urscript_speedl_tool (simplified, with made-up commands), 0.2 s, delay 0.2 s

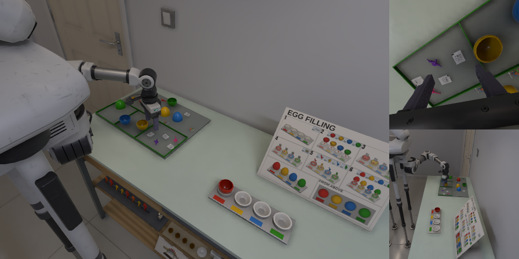R -164 671 820, 0 100 -1, -55 1 83, 75. Base. Camera 761, 3 65 76, 100 -5 0

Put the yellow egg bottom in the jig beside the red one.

speedl(in_tool([0.011, 0.117, 0.000, 0.01, 0.00, -0.33]), a=5)
rq_move(82)
set_base([0.000, 0.000, 0.00])
